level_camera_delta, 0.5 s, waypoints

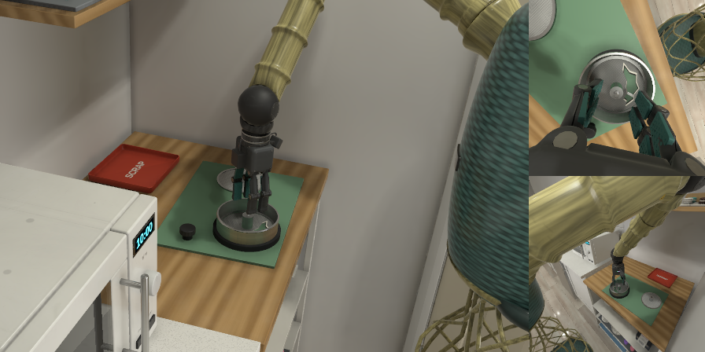R 31 759 1258, 0 100 -1, 51 0 -86, 56. Base. Camera 860, 4 48 87, 100 -8 0

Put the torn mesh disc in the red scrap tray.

R499530500500500500494 B500500500
